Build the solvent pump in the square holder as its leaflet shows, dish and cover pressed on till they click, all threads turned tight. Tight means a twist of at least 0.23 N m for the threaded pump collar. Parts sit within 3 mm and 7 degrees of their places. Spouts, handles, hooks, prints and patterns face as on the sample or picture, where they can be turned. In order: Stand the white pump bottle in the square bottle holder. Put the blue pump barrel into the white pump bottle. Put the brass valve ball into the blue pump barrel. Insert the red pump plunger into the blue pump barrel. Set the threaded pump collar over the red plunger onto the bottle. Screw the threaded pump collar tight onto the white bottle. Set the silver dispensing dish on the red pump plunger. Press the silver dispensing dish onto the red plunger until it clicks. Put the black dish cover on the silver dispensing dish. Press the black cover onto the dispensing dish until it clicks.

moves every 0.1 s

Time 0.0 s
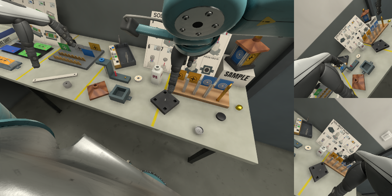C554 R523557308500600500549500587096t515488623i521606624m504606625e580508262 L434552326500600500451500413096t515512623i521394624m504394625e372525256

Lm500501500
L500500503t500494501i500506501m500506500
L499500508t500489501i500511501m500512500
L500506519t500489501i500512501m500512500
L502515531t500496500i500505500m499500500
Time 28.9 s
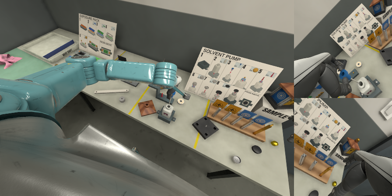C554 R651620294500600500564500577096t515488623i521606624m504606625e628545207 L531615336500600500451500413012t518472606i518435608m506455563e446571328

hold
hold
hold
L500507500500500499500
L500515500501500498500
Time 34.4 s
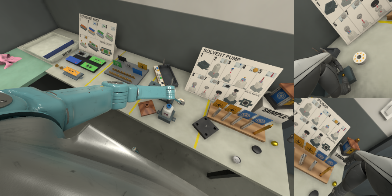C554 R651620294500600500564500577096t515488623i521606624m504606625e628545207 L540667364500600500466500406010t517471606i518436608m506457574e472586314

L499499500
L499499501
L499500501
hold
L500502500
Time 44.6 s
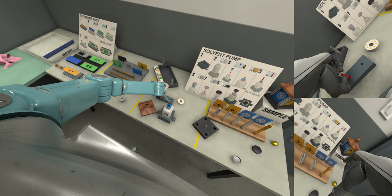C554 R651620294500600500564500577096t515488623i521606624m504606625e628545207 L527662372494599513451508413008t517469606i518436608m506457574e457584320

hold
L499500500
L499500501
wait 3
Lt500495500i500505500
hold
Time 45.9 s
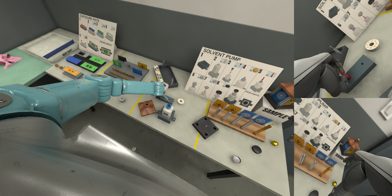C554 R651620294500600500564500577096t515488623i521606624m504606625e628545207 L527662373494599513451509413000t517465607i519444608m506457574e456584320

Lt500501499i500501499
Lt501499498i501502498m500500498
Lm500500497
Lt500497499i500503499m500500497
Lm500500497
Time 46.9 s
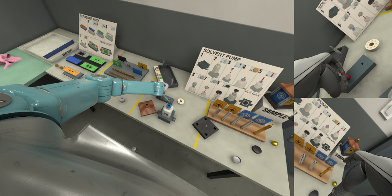C554 R651620294500600500564500577096t515488623i521606624m504606625e628545207 L527662372494599513451508413000t517464606i519446608m507456567e456584320

L500492500e496494504
L500488500e494494505
L500482498e491492506
L500474496
L501465491
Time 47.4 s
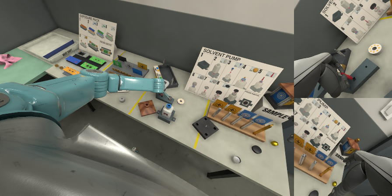C554 R651620294500600500564500577096t515488623i521606624m504606625e628545207 L526654372494599513451509413000t518464606i519446608m507456567e452580323

L503458483
L504457473
L505461466e490489506
L506467460e496492504
L506473455e501497502
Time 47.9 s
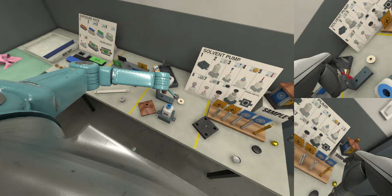C554 R651620294500600500564500577096t515488623i521606624m504606625e628545207 L529633357494599514451509413000t518464606i519446608m507456567e446575326

L507483454e505503499
L507494455e509508496
L506503465
L503510480
L501511492
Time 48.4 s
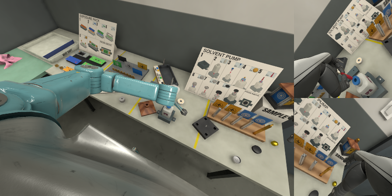C554 R651620294500600500564500577096t515488623i521606624m504606625e628545207 L531630337494599513451509413000t518464606i519446608m507456567e450578325

hold
hold
hold
L500502501502500498500
L499504501504500497500t500497499i501503498
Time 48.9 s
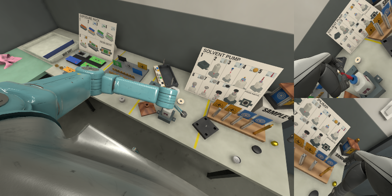C554 R651620294500600500564500577096t515488623i521606624m504606625e628545207 L531632337495599514451510413000t518464606i519446608m507456567e449579324

L499505500503500498500
L500505500
L500505500
L500505500
L500505500
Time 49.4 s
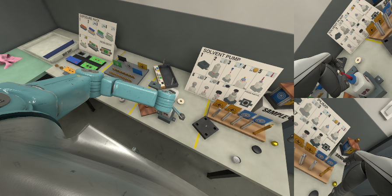C554 R651620294500600500564500577096t515488623i521606624m504606625e628545207 L531634337497598517451513414000t518464606i519446608m507456567e449581323

L500507500
hold
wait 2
Lt500498500i500502500
Lt500499500i500501500
Lt500501500i500499500
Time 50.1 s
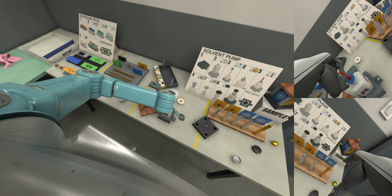C554 R651620294500600500564500577096t515488623i521606624m504606625e628545207 L531635337497599517451513414000t517464606i519446607m507456567e449581323

Lt500502500
Lt500503500i500498499
Lt500503500i500497500
Lt500503500i500497500
Lt500501500i499495500m500500503
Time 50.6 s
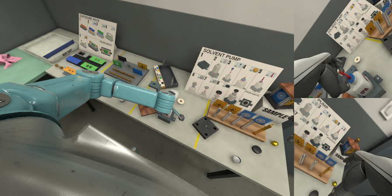C554 R651620294500600500564500577096t515488623i521606624m504606625e628545207 L531636337497599517451513414003t517468606i519443607m507456567e449581322

Lt500499500i499496500m500500505
Lm500500506
L500499500i499499501
L500497500497500499500m500500503
L500494500493501498500
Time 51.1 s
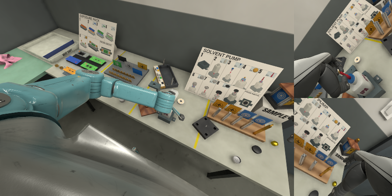C554 R651620294500600500564500577096t515488623i521606624m504606625e628545207 L531635337497599515451512413004t517467606i518439608m507457573e448581323

L500490499489501498500
L500487499488500498500t501497501i501503500
L501488499492500499500t501496501i501505500
L501491500496500499500i501505500
L500495500t500497500i500505500
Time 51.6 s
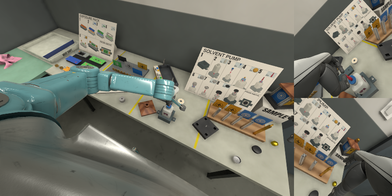C554 R651620294500600500564500577096t515488623i521606624m504606625e628545207 L532630336500600500451500413000t518464607i519443608m507457574e446578325

L499500500i500505500
L500504500i501505500e501498501
L500506500t500498500
L500508500t500496500
L500510500
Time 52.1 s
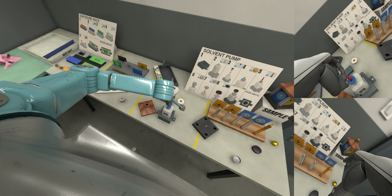C554 R651620294500600500564500577096t515488623i521606624m504606625e628545207 L532631336501600500451501413000t518461607i520449608m507457574e446578325

L499512500t500497498i500504498
L498513500t501497497m500500498
L498514499t501496496i501505498m500500497
L498514499t501495497
L498514499t501493497i501504499m500500497
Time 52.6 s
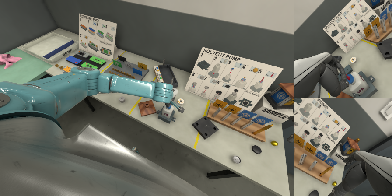C554 R651620294500600500564500577096t515488623i521606624m504606625e628545207 L532635337501600500451501413000t518462606i521451605m507457571e446579324

L499514499i500504499
L499511499t501492496i500505498m500500498
Lm500500498
Lt501491496i500506498
Lt501490496
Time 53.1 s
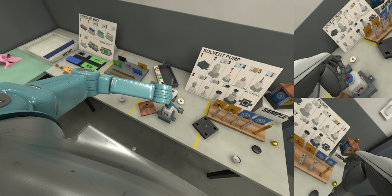C554 R651620294500600500564500577096t515488623i521606624m504606625e629545207 L532636337502600500451501413000t517462606i522452604m507457568e446580323

L499509499t501490495m500499499
L498506500t502489495i501507497
L497501500m500500499
L497495500t502488494i502508496m500500499
L498489500i502509495
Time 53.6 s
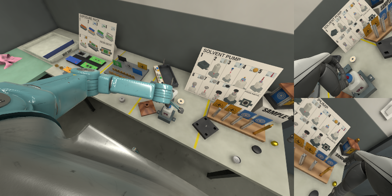C554 R651620294500600500564500577096t515488623i521606624m504606625e628545207 L531635336501600500451500413000t518460606i520451606m507456567e446580323

L500485500t502488493m500500498
L500486500i502510494
L500491501t502487492i502510493
Lt502486492i502511493
Li502511492m500499499
